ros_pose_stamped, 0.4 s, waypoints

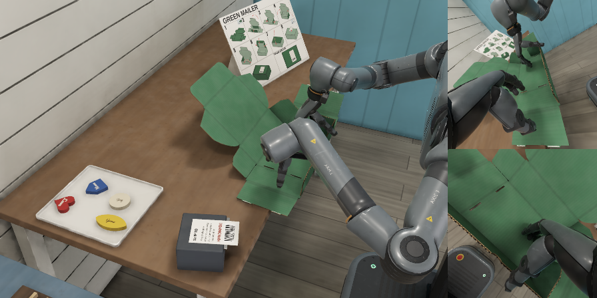R 424 -45 827, -49 -4 -87, 87 9 -49, 96, tips 17 -12 122, 29 106 123, 6 105 125, -18 107 121. L 461 220 878, 4 -12 -99, -30 95 -12, 72, tips 16 -2 123, 28 -90 125, 6 -91 124, -17 -91 121. Base. Camera 220 1181 1682, 31 -74 -60, -92 -39 1
right_pose: {position: {x: 0.4240, y: -0.0451, z: 0.8269}, orientation: {x: -0.650, y: -0.716, z: 0.188, w: 0.172}}
right_gripper: {position: 0.0960}
right_thumb: {thumb_x: 0.0168, thumb_y: -0.0121, thumb_z: 0.1221}
right_index: {index_x: 0.0290, index_y: 0.1058, index_z: 0.1233}
right_middle: {middle_x: 0.0056, middle_y: 0.1051, middle_z: 0.1247}
right_ring: {ring_x: -0.0180, ring_y: 0.1071, ring_z: 0.1213}
left_pose: {position: {x: 0.4607, y: 0.2196, z: 0.8776}, orientation: {x: -0.151, y: 0.987, z: -0.061, w: 0.010}}
left_gripper: {position: 0.0716}
left_thumb: {thumb_x: 0.0164, thumb_y: -0.0024, thumb_z: 0.1231}
left_index: {index_x: 0.0276, index_y: -0.0904, index_z: 0.1247}
left_middle: {middle_x: 0.0056, middle_y: -0.0906, middle_z: 0.1241}
left_ring: {ring_x: -0.0165, ring_y: -0.0911, ring_z: 0.1211}
base: {forward: 0.0000, left: 0.0000, turn_left: 0.000}

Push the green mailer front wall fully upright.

right_pose: {position: {x: 0.4228, y: -0.0455, z: 0.8200}, orientation: {x: -0.648, y: -0.715, z: 0.194, w: 0.178}}
right_thumb: {thumb_x: 0.0177, thumb_y: -0.0062, thumb_z: 0.1240}
right_index: {index_x: 0.0287, index_y: 0.1059, index_z: 0.1232}
right_middle: {middle_x: 0.0056, middle_y: 0.1153, middle_z: 0.1238}
right_ring: {ring_x: -0.0178, ring_y: 0.1071, ring_z: 0.1213}
left_pose: {position: {x: 0.3795, y: 0.2716, z: 0.8609}, orientation: {x: -0.147, y: 0.980, z: -0.133, w: 0.019}}
left_gripper: {position: 0.0713}
left_thumb: {thumb_x: 0.0165, thumb_y: -0.0024, thumb_z: 0.1231}
left_index: {index_x: 0.0275, index_y: -0.0906, index_z: 0.1247}
left_middle: {middle_x: 0.0056, middle_y: -0.0905, middle_z: 0.1241}
left_ring: {ring_x: -0.0166, ring_y: -0.0909, ring_z: 0.1211}
base: {forward: 0.0000, left: -0.0001, turn_left: 0.000}
